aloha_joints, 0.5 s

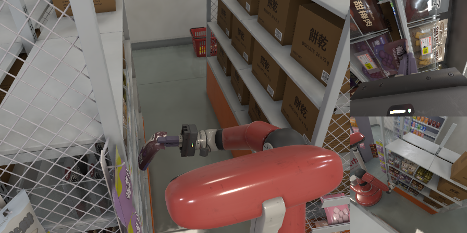R joints 13 18 23 115 97 84 -43, 488 275 222, 0 99 14, 0 -14 99, 2. Torso joints 192. Camera -294 295 917, 79 -8 -60, -14 -99 -6
[0.222, 0.320, 0.409, 1.999, 1.694, 1.459, -0.753, 0.02, 0.192]

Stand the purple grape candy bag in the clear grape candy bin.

[0.107, 0.327, 0.430, 1.923, 1.646, 1.262, -0.686, 0.03, 0.192]
